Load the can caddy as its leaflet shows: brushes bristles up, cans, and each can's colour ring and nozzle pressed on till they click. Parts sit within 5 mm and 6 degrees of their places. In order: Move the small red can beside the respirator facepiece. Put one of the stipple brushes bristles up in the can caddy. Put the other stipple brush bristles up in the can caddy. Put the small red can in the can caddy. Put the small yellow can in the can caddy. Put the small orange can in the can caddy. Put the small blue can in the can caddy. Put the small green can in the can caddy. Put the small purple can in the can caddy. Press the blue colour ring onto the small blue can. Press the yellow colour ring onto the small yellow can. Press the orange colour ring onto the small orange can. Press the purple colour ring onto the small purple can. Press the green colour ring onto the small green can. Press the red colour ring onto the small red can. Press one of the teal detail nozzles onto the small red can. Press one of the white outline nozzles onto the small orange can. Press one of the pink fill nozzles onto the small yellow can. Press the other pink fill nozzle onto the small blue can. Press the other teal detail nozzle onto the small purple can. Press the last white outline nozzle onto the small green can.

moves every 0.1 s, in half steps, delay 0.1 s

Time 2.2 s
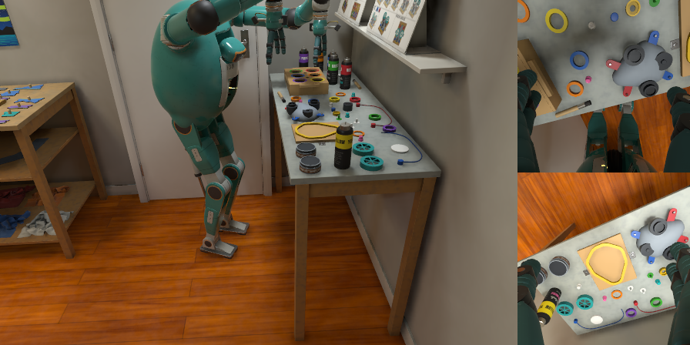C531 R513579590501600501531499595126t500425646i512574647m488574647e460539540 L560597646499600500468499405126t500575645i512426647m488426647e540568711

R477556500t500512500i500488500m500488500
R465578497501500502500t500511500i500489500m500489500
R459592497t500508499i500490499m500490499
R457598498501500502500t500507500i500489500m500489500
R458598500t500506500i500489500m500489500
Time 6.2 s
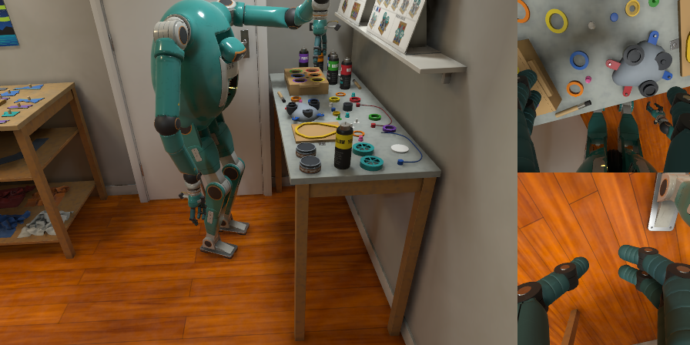C531 R421762591500600500531500595030t500476645i512523647m488523647e411632568 L560597645499600500468499405126t500575645i512426647m488426647e540568711

R494506502501500502500e492506501 L500494500
R489512504e486514503 Le517502505
R487520505501500502500e486522503 L500498500e526502508
R498528501e490528501 L500492500499500498500e530498507
R500534500500500500500e492534501 Le532504506
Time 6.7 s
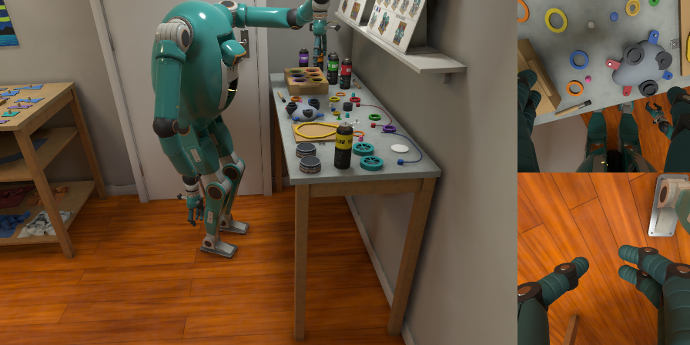C531 R419764592499600500532500595030t500476645i512523647m488523647e409635568 L560597645499600499468499405126t500575645i512426647m488426647e543568712

R506534498e491536499 L498496501e529504505
R509534497e490536497 Le526502502
R509530497e491532499 L500498500e520502502
R511526496499500498500e491528499 Le515504499
R511518496499500496500e492520501 L500498500
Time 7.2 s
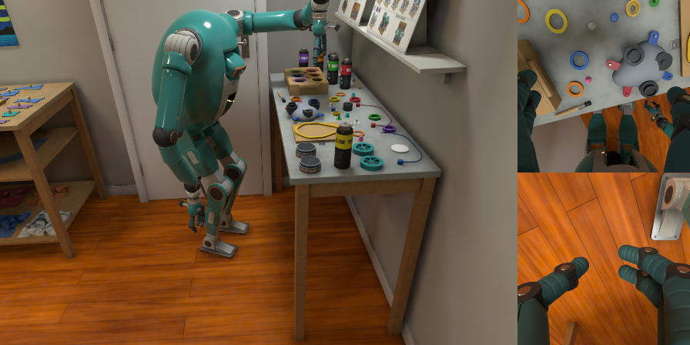C531 R419774592498600501532500595030t500476645i512523647m488523647e407645568 L560597646500600500468500405126t500575645i512426647m488426647e550570713

R508510497e491512503 L500504500501500502500
R508502497e493502505
Re498500505
R498502501
hold
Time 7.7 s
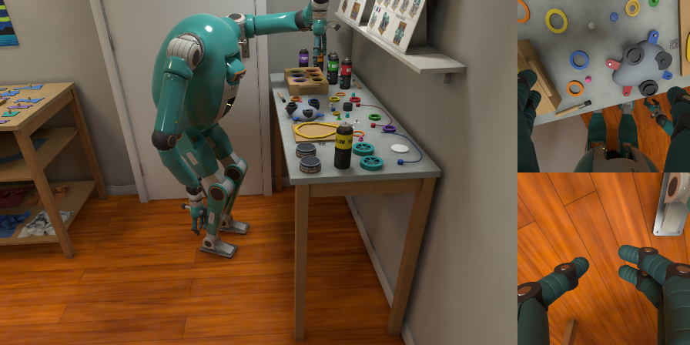C531 R422776591500600500532500595030t500476645i512523647m488523647e405648569 L560597646499600500468499405126t500575645i512426647m488426647e552570713

hold
L500502500500498500500
L504506505500492500500
L512516515498480501500
L520528527498464501500e502510535
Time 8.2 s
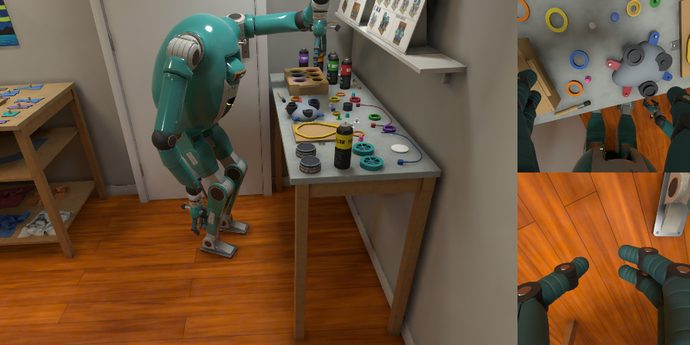C531 R421777591500600500532500595030t500476645i512523647m488523647e405648569 L560597646499600500471500404126t500575645i512426647m488426647e552571713

L528538539498450501500e500512549
R500500500 L532546548498438501500e498520556
L532552557500430500500e496522561
L530558564501426502500e491524567
L527556565501426502500e488522563
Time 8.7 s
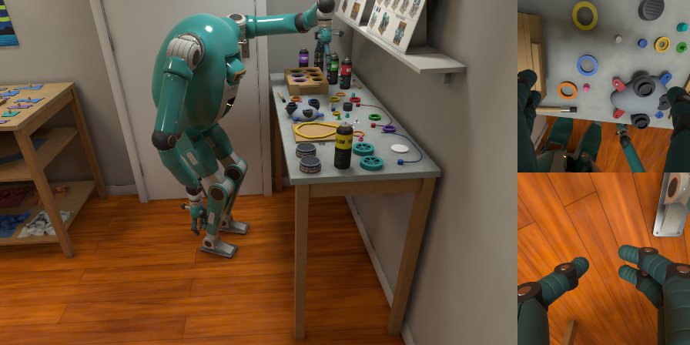C531 R421777591500600500532500595030t500476645i512523647m488523647e405648569 L568608657499600498521498402126t500575645i512426647m488426647e551575727

L522552564502428499500e486518562
L519550561502434499500e484514558
L515542554502444499500
L508530542502458499500
L505520528502472499500
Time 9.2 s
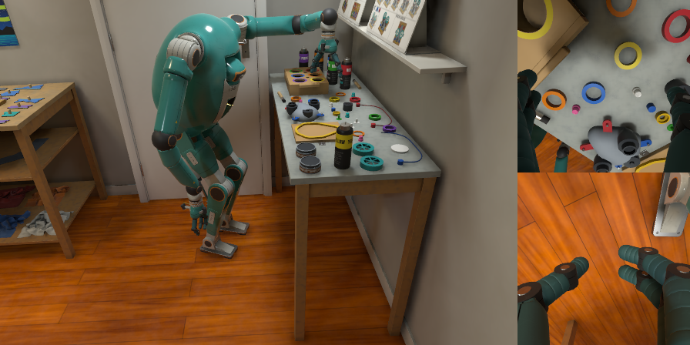C531 R422777591500600500532500595030t500476645i512523647m488523647e405648569 L574622674500600499576500435126t500575645i512426647m488426647e548580743

L503510514500486500500
L501504502500496500500
hold
L500500500
hold
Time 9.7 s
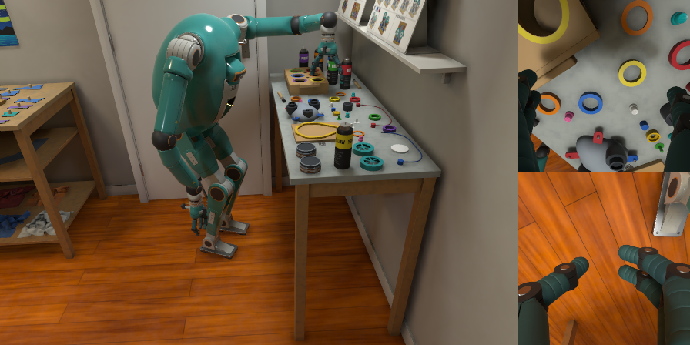C531 R421777591500600500532500595030t500476645i512523647m488523647e405648569 L575625678500600500584500446126t500575645i512426647m488426647e546581746

L504496505506500498500t500492500i500508500m500508500e501488497
L515490514516498492500t500488500i500512500m500512500e505470490
L526486521523498486500t500489500i500511500m500511500e507458483
L527486524526498485500t500492500i500511500m500511500e506458481
L531484527528496484500t500493500i500511500m500511500e505458479
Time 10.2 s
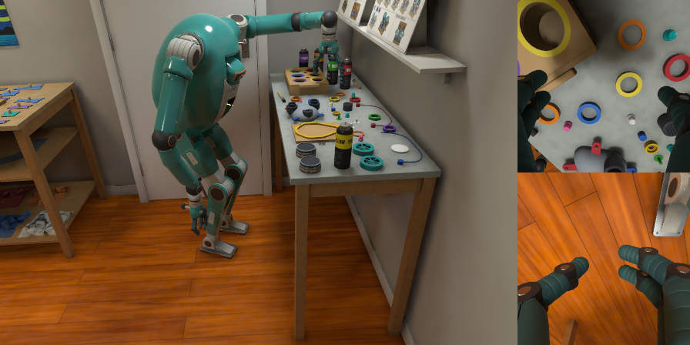C531 R421777591500600500532500595030t500476645i512523647m488523647e405648569 L578623681506599510584501446109t500564646i512437647m488437647e547576744

L530486526528496484500t500494500i500511500m500511500e505458477
L527484524528498484500t500494500i500511500m500511500e505462477
L530484526528498484500t500494500i500511500m500511500e504466475
L530486526528496484500t500493500i500504500m500504500e502468476
L530484526528496482500t500492500i500504500m500504500e502468474
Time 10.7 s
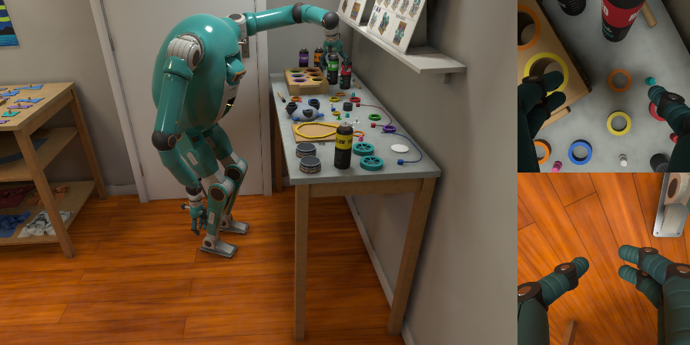C531 R421777591500600500532500595030t500476645i512523647m488523647e405648569 L587619689520591536586502449083t500554646i512454647m488454647e548565738

L528486526528498484500t500491500i500503500m500503500e502472474
L528484526528498484500t500500499e501472472
L528486526526498485500t500491499i500511499m500511499e501476472
L527488522524498485500t500497500i500501500m500501500e499476473
L520490516519498489500t500497500e498480477
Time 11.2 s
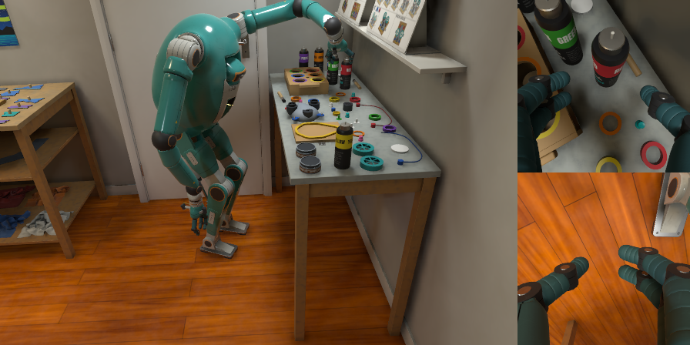C531 R421777591500600500532500595030t500476645i512523647m488523647e405648569 L595615697532574559587501451068t500545645i512460647m488460647e549557731

L509494507i500496500m500496500
hold
L501500502499500498500
hold
L500500500
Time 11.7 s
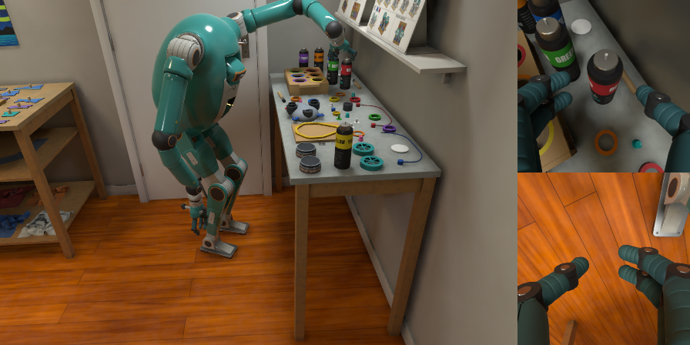C531 R421777591500600500532500595030t500476645i512523647m488523647e405648569 L598613699535567565588500452066t500542646i512459647m488459647e548554728

L503506503
L512520515e499496503
L515530526e499498504
L515528526e501506508
L515528524e501508508
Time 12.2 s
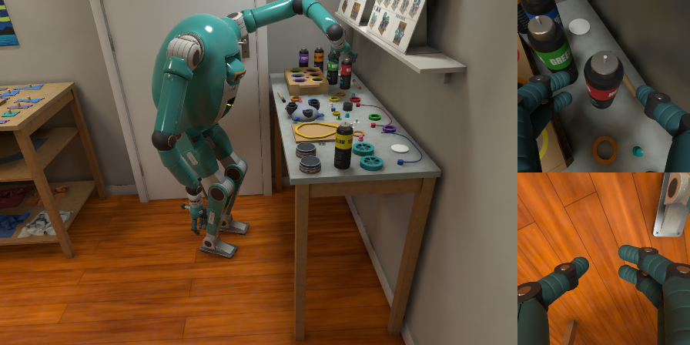C531 R421777591500600500532500595030t500476645i512523647m488523647e405648569 L600617702535567565588500452066t500542646i512459647m488459647e548554729

L514526521e501510508
L511518519t500495500i500505500m500505500
L509518520
L507516514t500495500i500505500m500505500
Lt500495500i500505500m500505500
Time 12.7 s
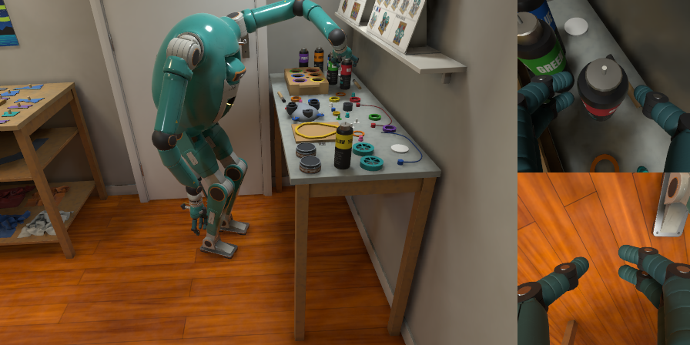C531 R421777591500600500532500595030t500476645i512523647m488523647e406648569 L603623708535567565588500452059t500539646i512462647m488462647e548557731

Lt500495500i500505500m500505500
L500500500t500495500i500505500m500505500
Lt500495500i500505500m500505500
Lt500499500i500501500m500501500
Lt500489497i500508498m500508498
Lt500477493i500517496m500517496
Lt500468488i500525493m500525493
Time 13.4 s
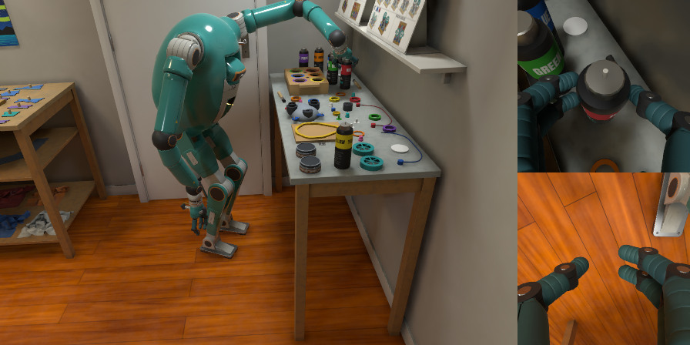C531 R421777591500600500532500595030t500476645i512523647m488523647e406648569 L604624709535567565588500452046t500532645i512468646m488469646e548557732

hold
Lt500469488i500526492m500525492
L500492500
L499478498
L492466484500502500500
L480460460500504500500
L468460437500504500500e500472462
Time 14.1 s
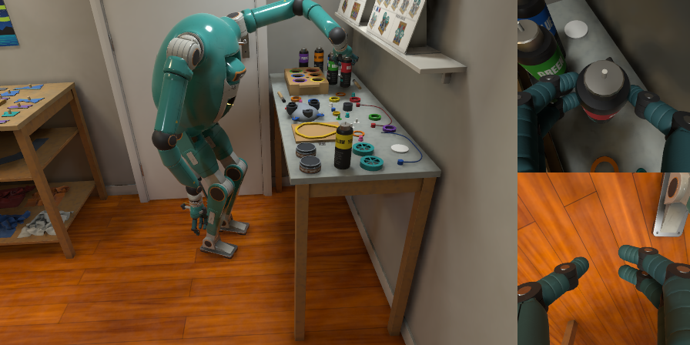C531 R421777591500600500532500595030t500476645i512523647m488523647e406648569 L603620708536567565588500452044t500530645i512469646m488469646e548555732

L460464421500504500500e496456440
L455470414500504500500e492450427
L452474411500504500500e488454422
L452480411500504500500e486460416
L450488411500504500500e482472417
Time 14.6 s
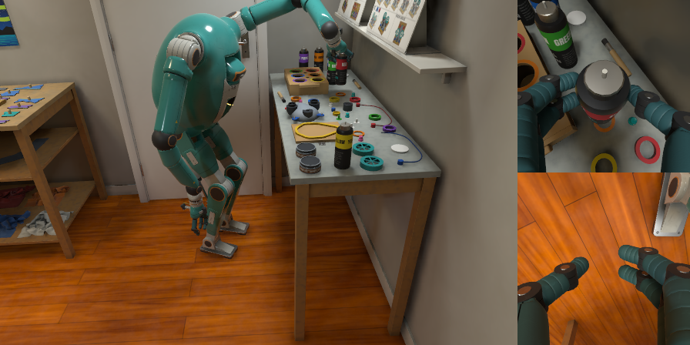C531 R422777591500600500532500595030t500476645i512523647m488523647e405648569 L592611687539567563585500448044t500530645i512469646m488469646e546544716

L450492410500504500500e483482421
L450498411501504502500e478484417
L448508412501504502500e475492416
L448512412500504500500
L449522414500504500500
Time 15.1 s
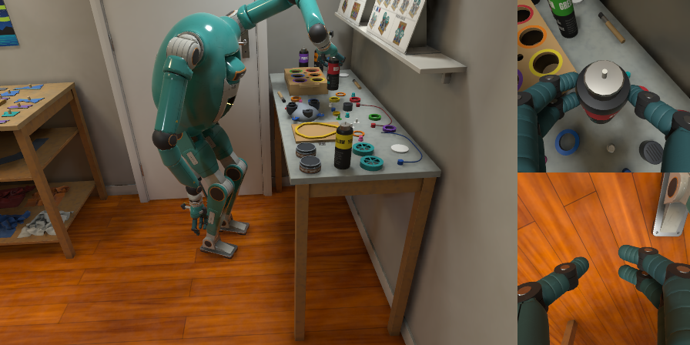C531 R422777591500600500532500595030t500476645i512523647m488523647e406648570 L578610662541567562583501445044t500530645i512469646m488469646e540539693

L452526417498504501500e468514420
L458528428498504501500e465510430
L468524443499504498500e473516448
L479518465
hold
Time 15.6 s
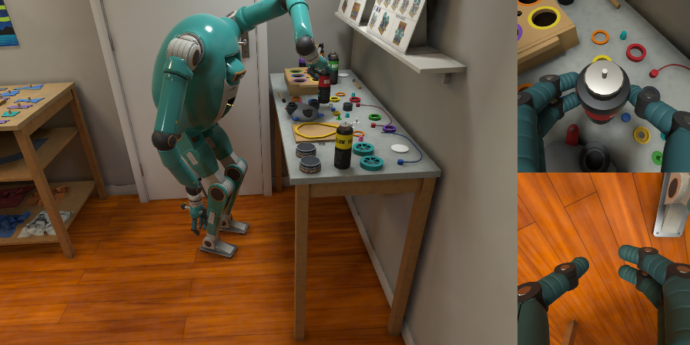C531 R421777591500600500532500595030t500476645i512523647m488523647e405648569 L566617641543567561581500442044t500530645i512469646m488469646e532545673

L499504498
hold
hold
L500512500
L500522500
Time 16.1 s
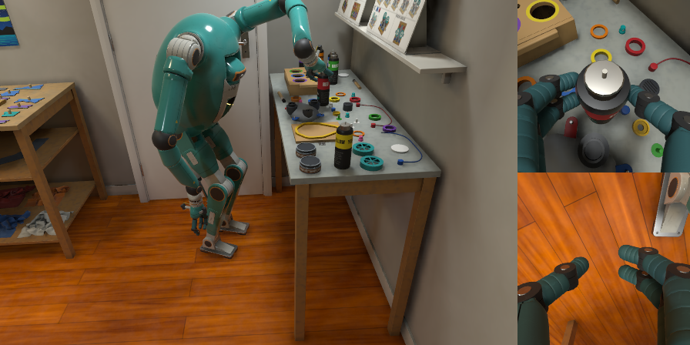C531 R421777591500600500532500595030t500476645i512523647m488523647e406648569 L565619640543567560581500442044t500530645i512469646m488469646e532546671

L500522500
L500516500
L500514500
L500510500t500476492i500520495m500519495
Lt500492498i500507499m500507499
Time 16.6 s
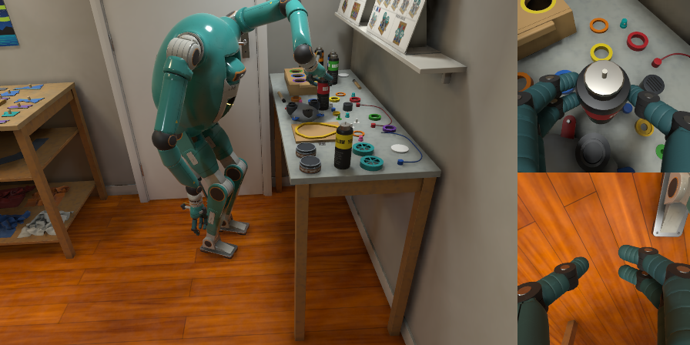C531 R421777591500600500532500595030t500476645i512523647m488523647e406648569 L565624640543567560581500441044t500530645i512469646m488469646e532549670

Lt500501500i500499500m500499500
Lt500502500i500498500m500498500
Lt500502500i500497500m500497500
Lt500503500i500496500m500496500
Lt500507500i500494500m500494500
Lt500506500i500496500m500496500
hold
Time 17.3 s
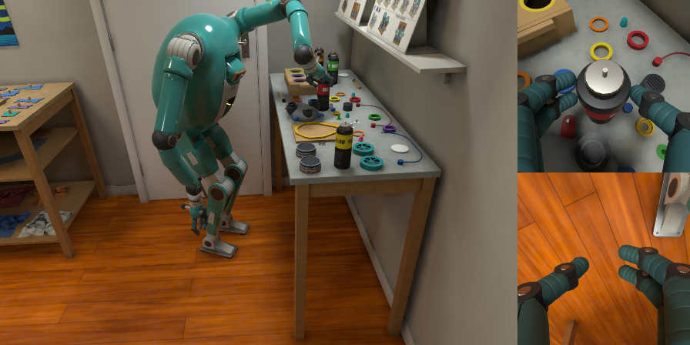C531 R421777591500600500532500595030t500476645i512523647m488523647e406648569 L565624640543567560581500441055t500536645i512464647m488464646e532549670

Lt500501500
hold
hold
L500480500
L500460500
L498446501
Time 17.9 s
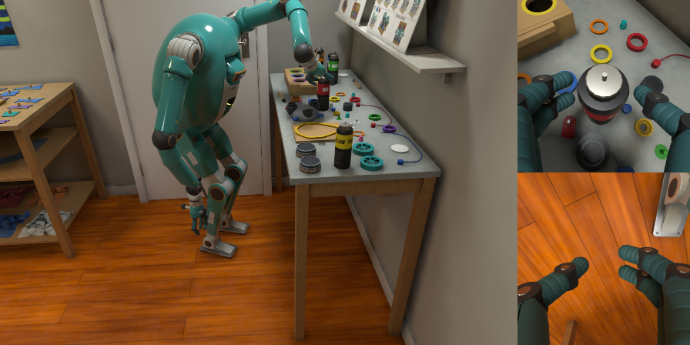C531 R421777591500600500532500595030t500476645i512523647m488523647e406648569 L565621640544567560581500442060t500540645i512462647m488462646e532548670

L499444503t500496500i500504500m500504500
L509454514496496499500t500488500i500512500m500512500
L519474530490490497500t500488500i500512500m500512500
L532494557485486494500t500488500i500512500m500512500
L546508579485486493500t500497500i500503500m500503500
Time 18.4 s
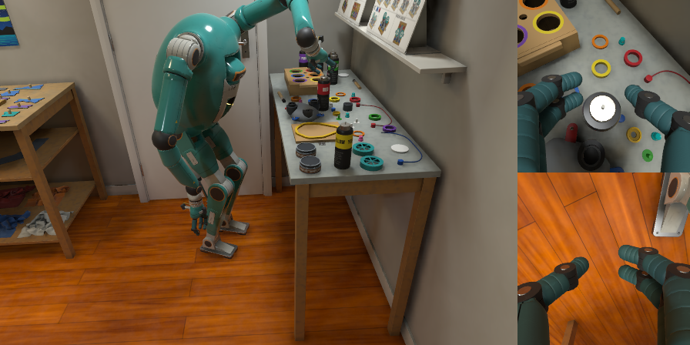C531 R421777591500600500532500595030t500476645i512523647m488523647e406648569 L568610644542569559584496446039t500529645i512472647m488472647e533540677

L553516592485486493500t500487497i500510498m500510498
L553522592485486494500t500498500i500502500m500502500
L552524590486486496500t500488497i500510498m500509498
L552526590487486494500t500502502i500499501m500499501e519502578
L552528590487486494500t500494499i500505499m500505499e512500576
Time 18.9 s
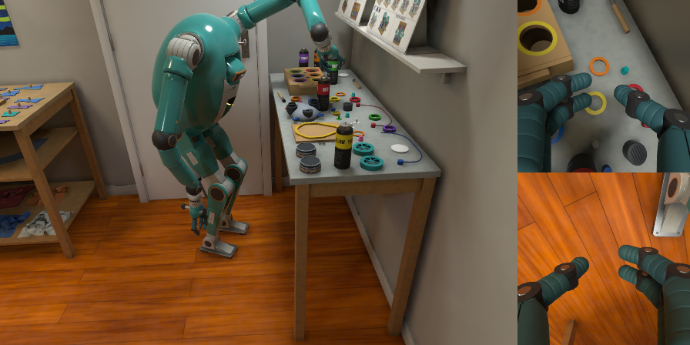C531 R421777591500600500532500595030t500476645i512523647m488523647e406648569 L582616669538575554590484459018t500517644i512482646m488482645e541538700

L552530590487486494500t500505502i500497501m500497501
L552532590487488494500
L550536589486488496500
L552536588485486494500
L551538586487486494500
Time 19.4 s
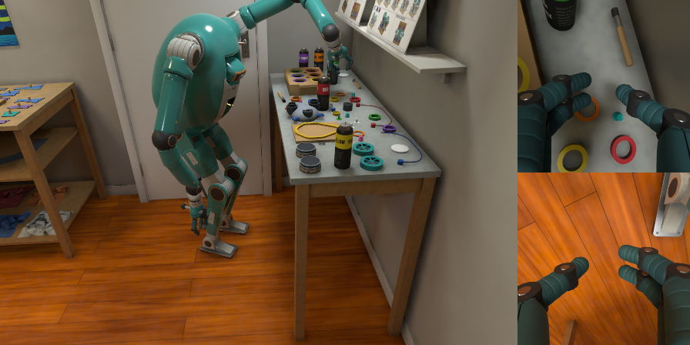C531 R421777591500600500532500595030t500476645i512523647m488523647e405648569 L597625693535580549593475474025t500521646i512480646m488479646e545541721

L551540586488488496500
L552540584488488496500
L552544584487488494500
L548542577489488493500e502540542
L537536563492490496500
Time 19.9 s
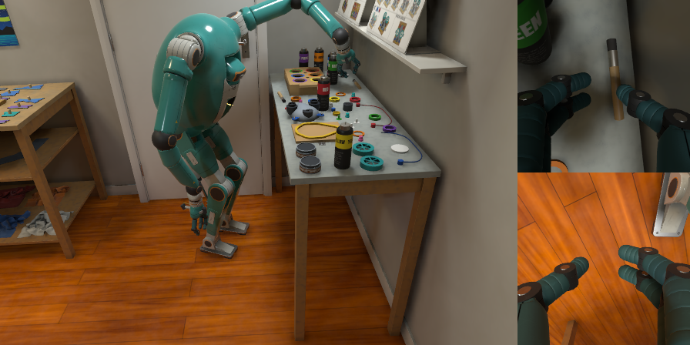C531 R421777591500600500532500595030t500476645i512523647m488523647e405648569 L611637717533584543594468489025t500522646i512479647m488479646e545549737

L526526546493494498500
L514512523497496497500
L505504507
hold
hold
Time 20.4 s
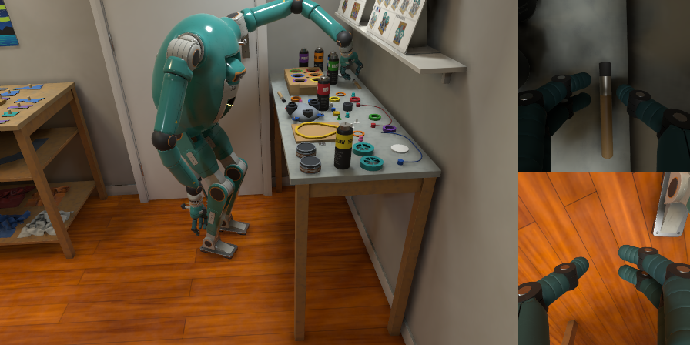C531 R421777591500600500532500595030t500476645i512523647m488523647e405648569 L616641725533585542594466495025t500522646i512479647m488479646e546555741

Le498506507
Le498520518
Le498530524
L500502500e498534524
Le497534522
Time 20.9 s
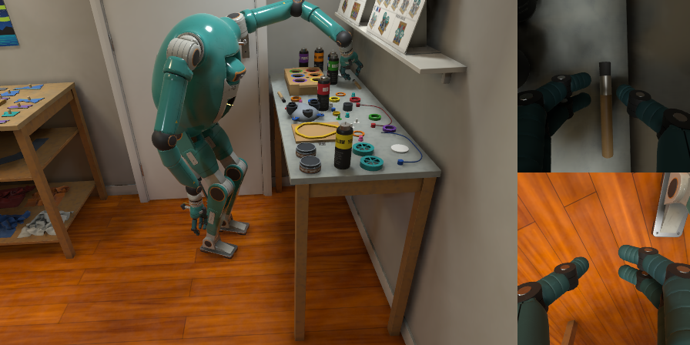C531 R421777591500600500532500595030t500476645i512523647m488523647e405648569 L616642725533585542594466495025t500522646i512479647m488479646e545559744

Le498532518
Le496534518
Le497536516
Le496534514
L500500500e496534512
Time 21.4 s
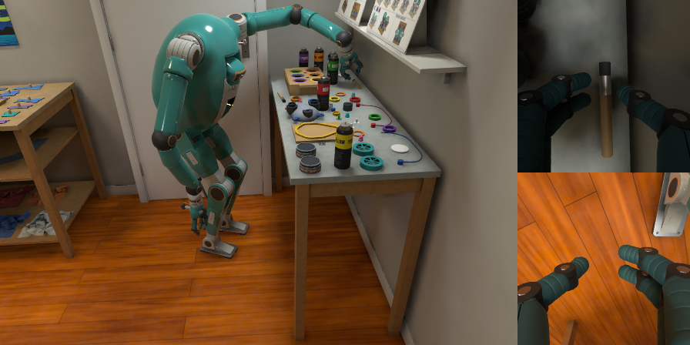C531 R421777591500600500532500595030t500476645i512523647m488523647e405648569 L616641725533585542594466495025t500522646i512479647m488479646e545569749

Le496536512
Le495538510
Le496540508
Le496536506
L500502500e497532503
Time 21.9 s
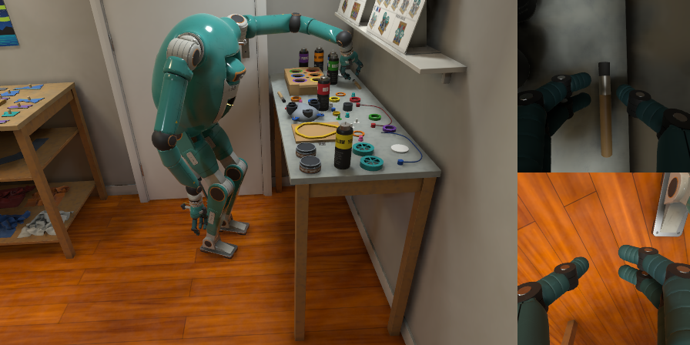C531 R421777591500600500532500595030t500476645i512523647m488523647e405648569 L616641725533585542594466495025t500522646i512479647m488479646e544579752

Le498516501
hold
hold
hold
L504504501489502504500
L508510504475504507500
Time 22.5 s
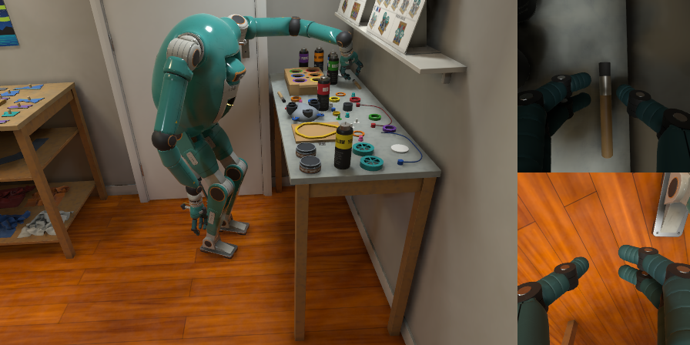C531 R421777591500600500532500595030t500476645i512523647m488523647e405648569 L616641725533585542594466495025t500522646i512479647m488479646e544583752

L510512505469504509500
L510514505471502508500
L510512505473502507500
L508514504475504507500
L505514502477504506500
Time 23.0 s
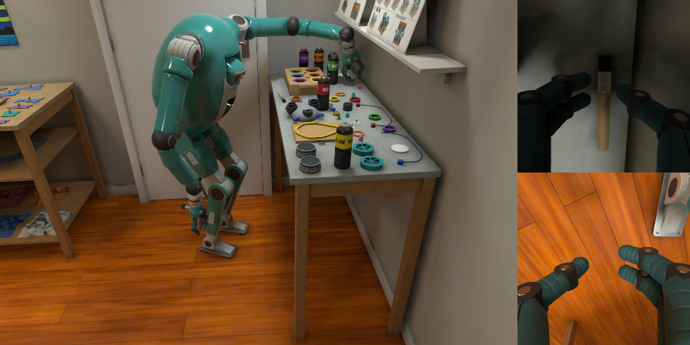C531 R421777591500600500532500595030t500476645i512523647m488523647e405648569 L619645725527595518596473500025t500522646i512479647m488479646e541584757

L503514503483502506500
L503514501485500505500
L504512499487500505500
L503508501492502503500
hold
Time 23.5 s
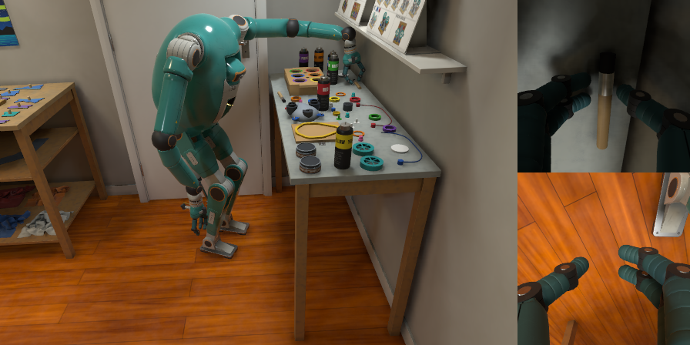C531 R421777591500600500532500595030t500476645i512523647m488523647e405648569 L620649726522598501598478503025t500522646i512479647m488479646e540586758

hold
Lt500495500i500504500m500504500
Li500505500
Lt500494500i500505500m500504500
Lt500494500i500505500m500504500
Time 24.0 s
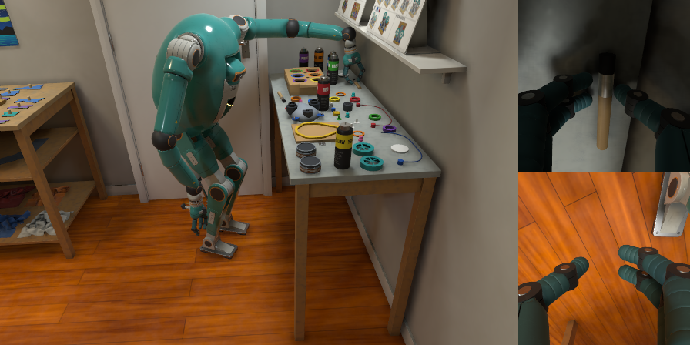C531 R421777591500600500532500595030t500476645i512523647m488523647e405648569 L620649726521598500598479502019t500518646i512482647m488482646e540586758

Lt500494500i500505500m500504500
Lt500500499i500505500m500504500
L498502501501500502500t500501500i500502500m500505500
Li500500499m500505500
Li500499500m500505500
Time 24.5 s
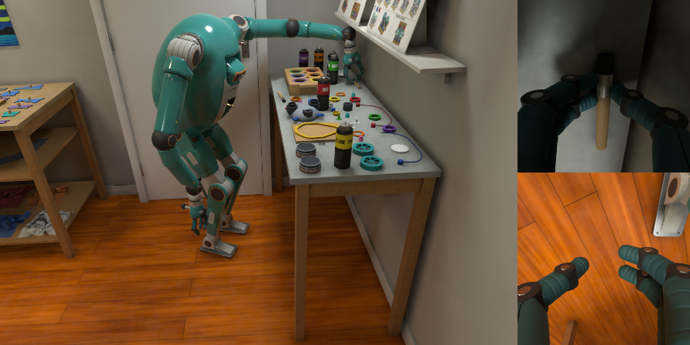C531 R421777591500600500532500595030t500476645i512523647m488523647e405648569 L620649726521598500598479502010t500515646i512487647m488487646e540586758

Lt500496498i500503499m500501499
Lt500493497i500505499m500502499
hold
Lm500503498
Lm500504498
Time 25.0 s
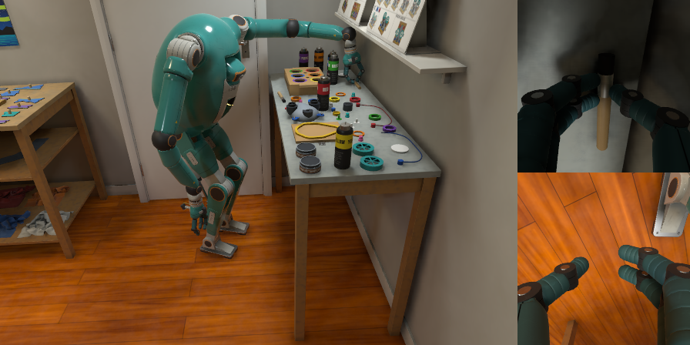C531 R421777591500600500532500595030t500476645i512523647m488523647e405648569 L620649726521598501598479502008t500514645i512488646m488488647e540586758

hold
Lm500503499
L500502500499500503500
L496500499499500511500
L491500499499500522500
L489502499499500528500t500496499i500504499
L489502499499500528500i500503499
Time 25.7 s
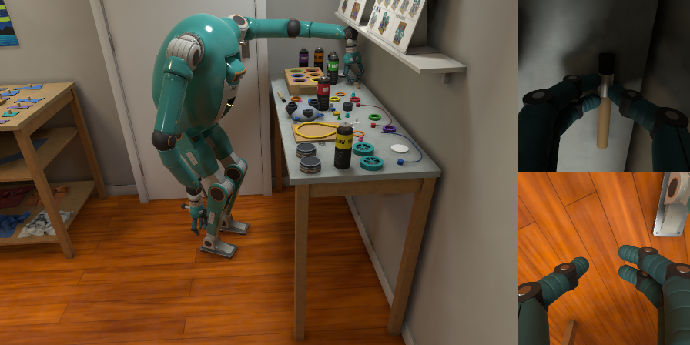C531 R421777591500600500532500595030t500476645i512523647m488523647e405648569 L619649726513599500599487503004t500512644i512490646m488490646e542586754

L491504499500500517500
hold
hold
hold
hold
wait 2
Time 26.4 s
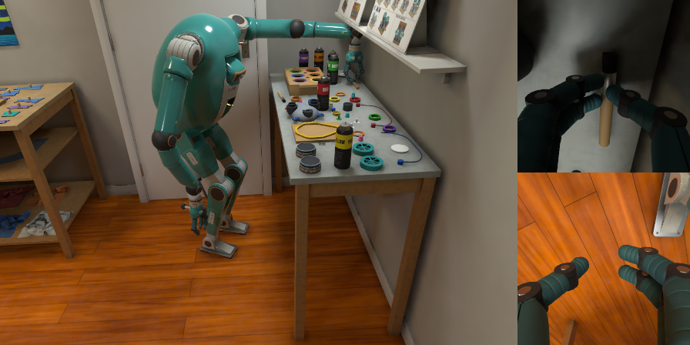C531 R421777591500600500532500595030t500476645i512523647m488523647e405648569 L617648726501600499600499503001t500511644i512492645m488492645e545586748

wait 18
L498504501
L500498500501500497500t500501500i500498500m500498500
L500494500511500490500t500507501i500491501m500492501
L498492501521500480500t500511501i500487501m500488501
L497492499524498477500t500510501i500489501m500490501
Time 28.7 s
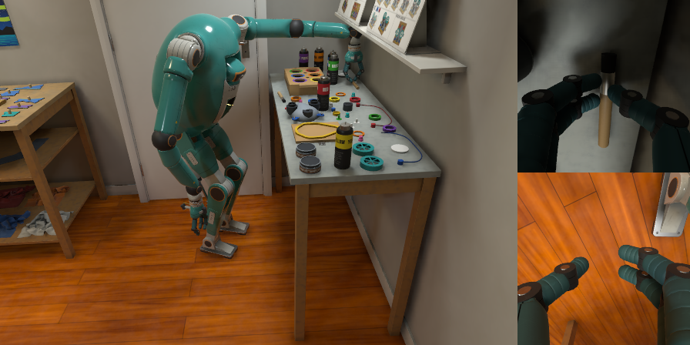C531 R421777591500600500532500595030t500476645i512523647m488523647e405648569 L617647726506600505600494502010t500514644i512488646m488487646e544585750

L497492499521498480500
L499494496513500487500
hold
hold
hold
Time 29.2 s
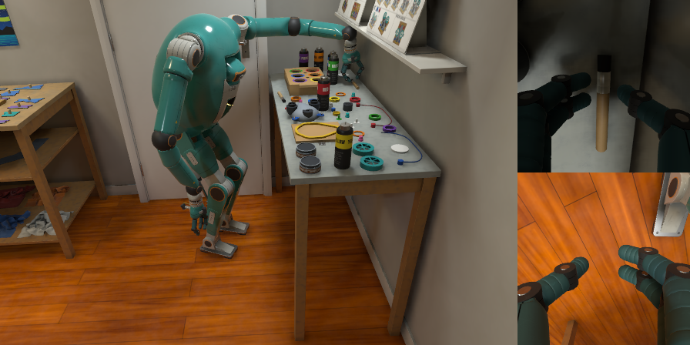C531 R421777591500600500532500595030t500476645i512523647m488523647e405648569 L617645726519597518598480501026t500522645i512479647m488479646e542583755

L504510501498500507500
L505518502494498515500
L504518501487500517500
L503514501482500515500
L501512504480500515500
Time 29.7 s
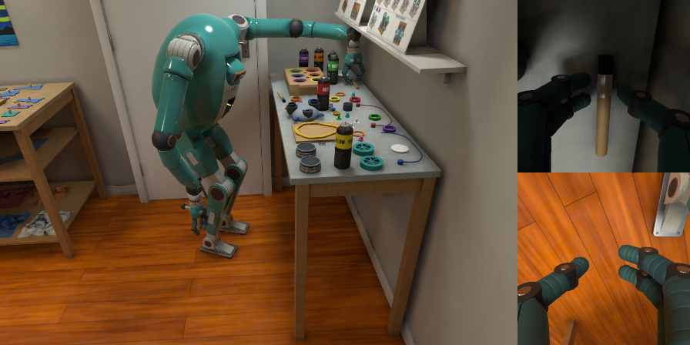C531 R421777591500600500532500595030t500476645i512523647m488523647e405648569 L618648726509599511600491503026t500522645i512479647m488479646e544585750

L501510502480500515500
L500506500489500510500
L500502500497500503500
hold
Lt500497500i500504500m500504500
Lt500496500i500505500
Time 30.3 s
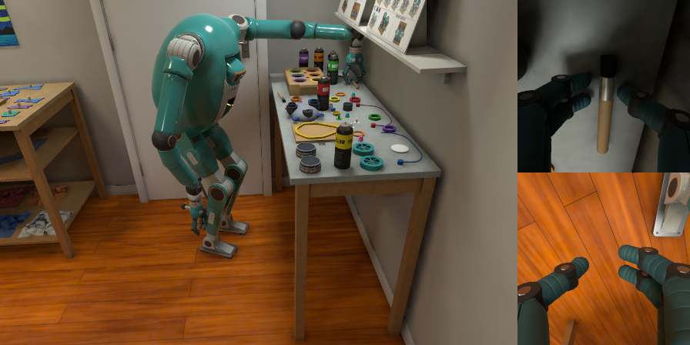C531 R421777591500600500532500595030t500476645i512523647m488523647e405648569 L618650726500600500600500503026t500522645i512479646m488479646e546586746

Lt500496500i500505500m500504500
Lt500496500i500505500m500504500
Lt500496500i500505500m500504500
Lt500496500i500505500m500504500
Lt500501500i500501500m500505500
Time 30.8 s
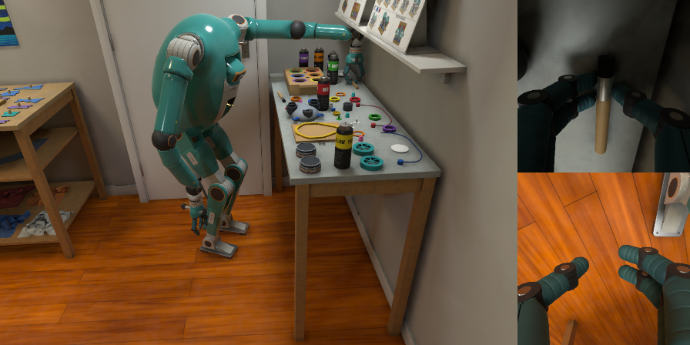C531 R421777591500600500532500595030t500476645i512523647m488523647e405648569 L618650726500600500600500504014t500517645i512486647m488485646e546586746

Lt500495498i500504498m500503499
Lt500484493i500513495m500511495
Lt500473486i500520491m500518491
Lt500471484i500522489m500521490
Li500522489m500521490
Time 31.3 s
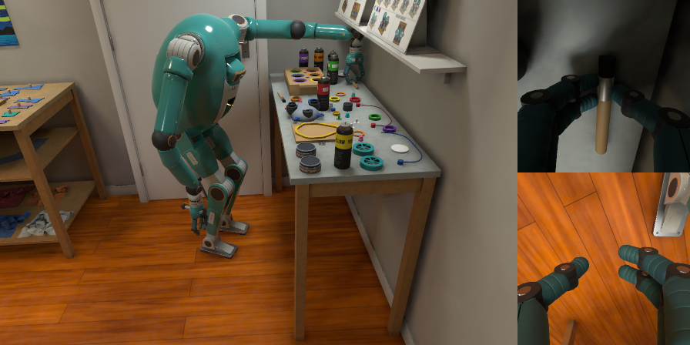C531 R421777591500600500532500595030t500476645i512523647m488523647e405648569 L618650726500600500600500504009t500514645i512488646m488488646e546586746

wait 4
L500494500505500496500
L500488500512500492500
L498488501518500485500
L499490496523500481500
L497488497525500481500
